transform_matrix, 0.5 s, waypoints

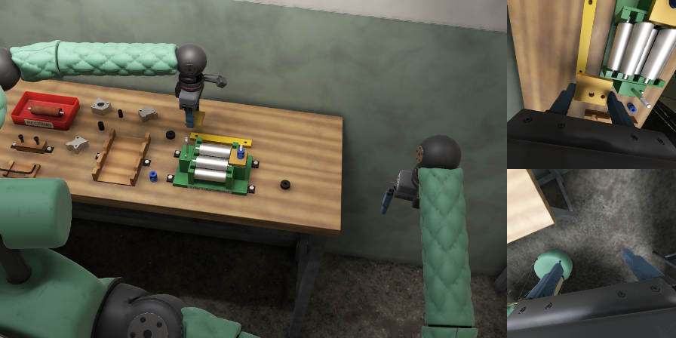R 510 -714 235, 0 0 -100, 0 -100 0, 110. L 773 -83 129, 1 0 -100, -100 -9 -1, 58. Base. Camera -305 -482 1228, 64 12 -76, 25 -97 6
right matrix: 1.000 0.000 -0.002 0.510 0.000 -1.000 0.001 -0.714 -0.002 -0.001 -1.000 0.235; gripper: 0.110
left matrix: 0.086 -0.996 0.006 0.773 -0.996 -0.086 -0.002 -0.083 0.003 -0.006 -1.000 0.129; gripper: 0.058
base: 0.000 0.000 0.000

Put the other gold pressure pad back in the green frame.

right matrix: 1.000 0.000 -0.003 0.510 0.000 -1.000 0.001 -0.714 -0.003 -0.001 -1.000 0.235
left matrix: 0.120 -0.993 0.002 0.683 -0.993 -0.120 -0.002 -0.095 0.002 -0.002 -1.000 0.171; gripper: 0.048
